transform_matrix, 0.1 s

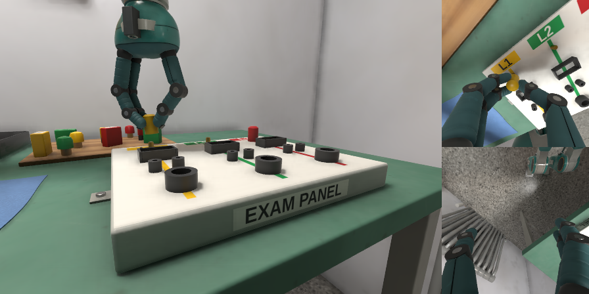R 334 -286 155, 0 0 -100, 0 100 0, 126, tips 0 -75 146, 12 74 147, -12 74 147. L 453 198 80, -1 1 -100, 3 -100 -1, 7, tips 0 11 144, 12 -15 146, -12 -11 146. Base. Head 14 12. Camera 178 23 100, 95 24 -20, 25 -97 0
right matrix: -1.000 0.000 0.000 0.334 0.000 1.000 0.000 -0.286 0.000 0.000 -1.000 0.155; gripper: 0.126; thumb: 0.000 -0.075 0.146; index: 0.012 0.074 0.147; middle: -0.012 0.074 0.147
left matrix: 1.000 0.025 -0.011 0.453 0.025 -1.000 0.007 0.198 -0.010 -0.007 -1.000 0.080; gripper: 0.007; thumb: 0.000 0.011 0.144; index: 0.012 -0.015 0.146; middle: -0.012 -0.011 0.146
base: 0.000 0.000 0.000
head: 0.249 0.202

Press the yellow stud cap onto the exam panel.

left matrix: 1.000 0.025 -0.006 0.452 0.026 -0.999 0.026 0.198 -0.006 -0.026 -1.000 0.077; gripper: 0.000; thumb: 0.000 -0.019 0.125; index: 0.012 0.014 0.130; middle: -0.012 0.015 0.132
head: 0.247 0.202
